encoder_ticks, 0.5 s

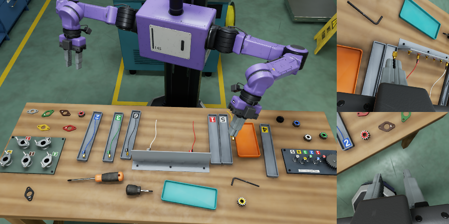R joints 130 86 81 128 -43 -119 83, 419 -330 153, 37 0 -93, 0 -100 0, 38. L joints 113 85 88 111 -60 -91 81, 522 377 140, 52 -15 -84, 33 -87 36, 3. Torso joints 565. Base. Camera 1128 357 950, -59 -22 -78, -34 94 0
3528,3023,2973,3504,1562,692,2994,38,3337,3013,3050,3316,1370,1010,2964,3,565,0,0,2048

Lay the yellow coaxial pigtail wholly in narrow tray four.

3527,3022,2972,3504,1562,692,2994,38,3360,3049,3030,3138,1442,844,2782,0,565,0,0,2048
